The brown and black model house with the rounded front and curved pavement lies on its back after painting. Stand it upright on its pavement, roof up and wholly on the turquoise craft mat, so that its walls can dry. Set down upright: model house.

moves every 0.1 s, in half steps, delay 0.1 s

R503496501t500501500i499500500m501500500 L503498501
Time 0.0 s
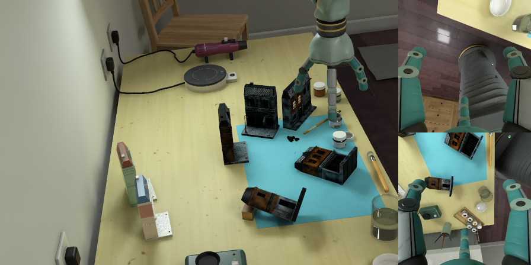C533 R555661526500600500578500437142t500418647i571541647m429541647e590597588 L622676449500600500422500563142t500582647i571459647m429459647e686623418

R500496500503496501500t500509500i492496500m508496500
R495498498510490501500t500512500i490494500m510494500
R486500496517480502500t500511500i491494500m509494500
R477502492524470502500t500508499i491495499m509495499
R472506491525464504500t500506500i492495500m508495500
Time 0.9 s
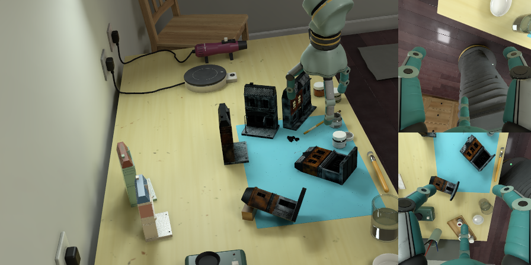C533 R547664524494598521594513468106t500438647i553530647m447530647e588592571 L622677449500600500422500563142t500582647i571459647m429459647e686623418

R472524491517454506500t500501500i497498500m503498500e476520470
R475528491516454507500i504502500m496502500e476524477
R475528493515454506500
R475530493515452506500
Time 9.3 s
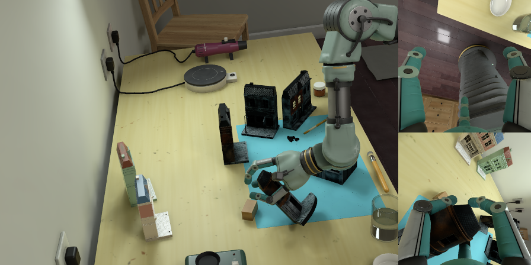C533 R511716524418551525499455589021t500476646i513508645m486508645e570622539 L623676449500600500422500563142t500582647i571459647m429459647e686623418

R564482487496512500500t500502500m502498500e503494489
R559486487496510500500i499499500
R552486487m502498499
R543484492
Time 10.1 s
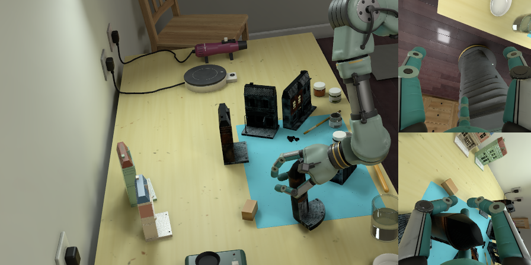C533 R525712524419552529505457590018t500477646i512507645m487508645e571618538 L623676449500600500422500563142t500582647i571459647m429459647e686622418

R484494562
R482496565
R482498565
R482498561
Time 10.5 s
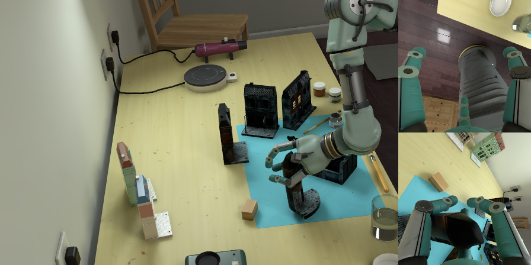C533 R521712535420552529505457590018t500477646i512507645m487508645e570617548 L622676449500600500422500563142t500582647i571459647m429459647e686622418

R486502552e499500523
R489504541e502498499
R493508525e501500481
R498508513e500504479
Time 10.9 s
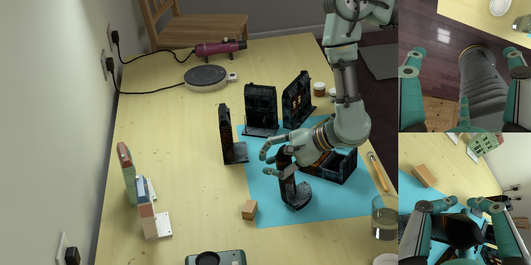C533 R519713541420552529505457590018t500477646i512507645m487508645e570617550 L622676449500600500422500563142t500582647i571459647m429459647e686622418

R502510503e497510479
R504510503e498512480
R503506501
R503504501
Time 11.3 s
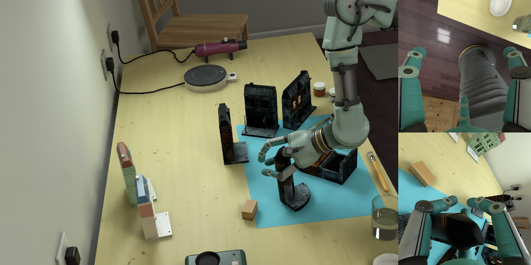C533 R518715542419552529505457590018t500477646i512507645m488508645e570618548 L622676449500600500422500563142t500582647i571459647m429459647e686623418

hold
hold
Rt500502499i499500499m501497499
Ri498499499
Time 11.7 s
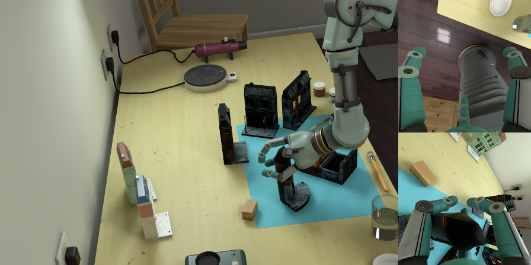C533 R518715542420552529505458590017t500478646i511507645m488507644e570618548 L622676449500600500422500563142t500582647i571459647m429459647e686623418

Rt500503499m502496499
Ri498499499m503496499
R504498500504500503500
R507498496507500505500m502497499e500508459
R509496492512500509500e502512439
R513496490513500511500
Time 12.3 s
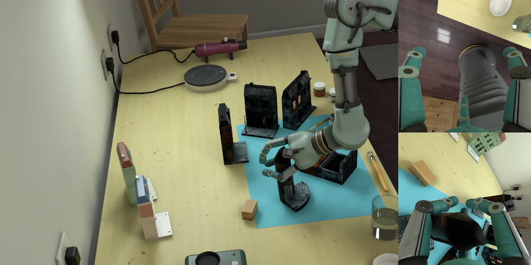C533 R519715541419550530506456590014t500478645i510506644m489507644e570618543 L622676449500600500422500563142t500582647i571459647m429459647e686622418

R513496490513500511500t500501500i501500500m500497499
R511496491510500510500i501501501m499498500
Ri501500500m499497500
R505498497i501501501m499497500
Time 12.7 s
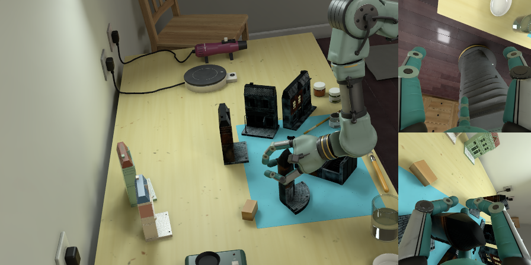C533 R520715540416543533508450586015t500478645i510506644m489507644e571620535 L622676449500600500422500563142t500582647i571459647m429459647e686623418

hold
Rt500502500i499500500m501496499
Ri498499499
hold
Ri499499499m501497499
R503496501t500501500i501500501m500499500
Rt500499500i502501501m499500500
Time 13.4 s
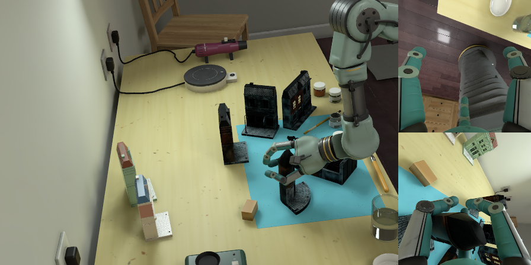C533 R520715540416543533509450586015t500478646i510506644m488508644e571620535 L622676449500600500422500563142t500582647i571459647m429459647e686623418

R503494501t500497500i503502501m498501500
Rt500496500i504503500m497501500
R503492501t500495500i505503500m496502500
R502492499t500486500i516509501m484508501
R502490499t500479500i522513502m477512502
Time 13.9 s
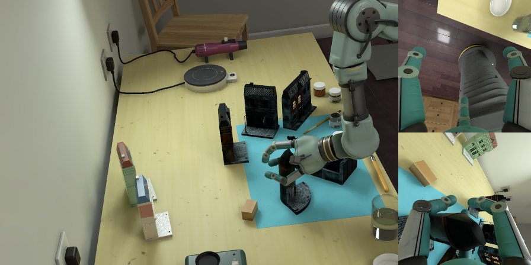C533 R520714540416543534509450586029t500471646i516510645m483511645e571620535 L622676449500600500422500563142t500582647i571459647m429459647e686623418

R502488499t500475501i527516502m473515502
R502482499t500474500i527516501m474515501e500494512
R503472501t500476500i527515500m474515500e499488523
R503456501t500473500i526515500m475514500e503476537
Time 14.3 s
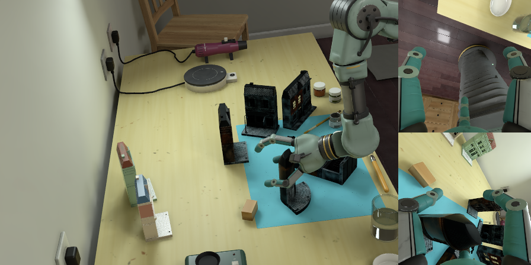C533 R520711540416542534509450586106t500436647i552530647m448530647e572618537 L622676449500600500422500563142t500582647i571459647m429459647e686622418

R504438500t500478500i521512500m480511500e508464551
R504418500t500487500i515509499m485508499e514452566
R504404500e522442568
R508396498t500498500e531434556
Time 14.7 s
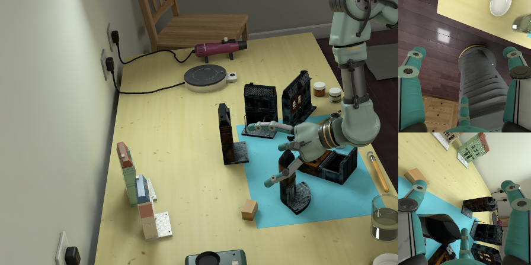C533 R520699539416543533509450586142t500419647i570541646m429541646e574610547 L622676449500600500422500563142t500582647i571459647m429459647e686622418

R514396497t500499500i501500500m499501500e535436549
R526402490e533444543
R538412486e532452532
R546432483e524466519
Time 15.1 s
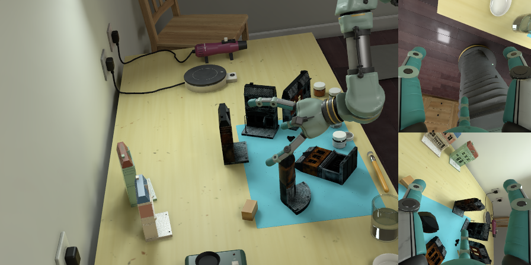C533 R525683538416543533509450586142t500418647i571541646m429541646e580600555 L623676449500600500422500563142t500582647i571459647m429459647e686622418

R547452482e516480507
R537472488e505494502
Re501500497
hold
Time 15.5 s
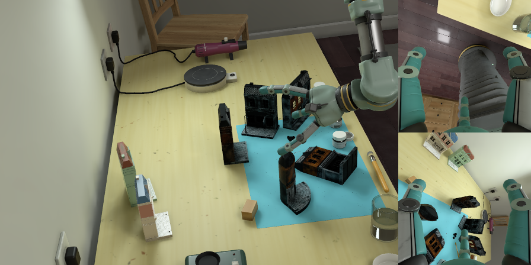C533 R530679536416542534509450586142t500418647i571541646m429541646e582596557 L622676449500600500422500563142t500582647i571459647m429459647e686622418

hold
hold
hold
hold
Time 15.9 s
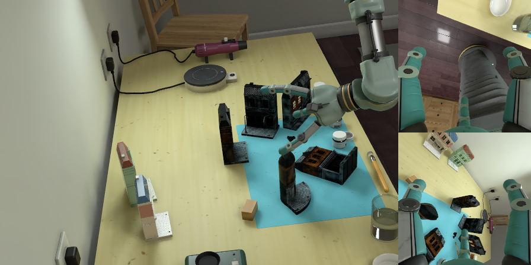C533 R530679536416542534509450586142t500418647i571541646m429541646e582596557 L622676449500600500422500563142t500582647i571459647m429459647e686622418

hold
hold
hold
hold
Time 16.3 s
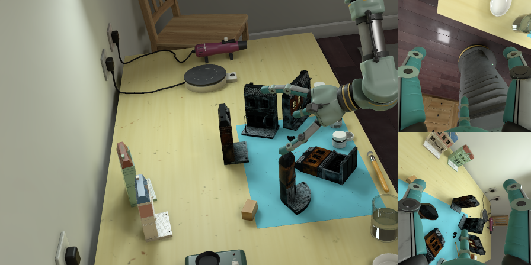C533 R530679536416542534509450586142t500418647i571541646m429541646e582596557 L622676449500600500422500563142t500582647i571459647m429459647e686622418

done
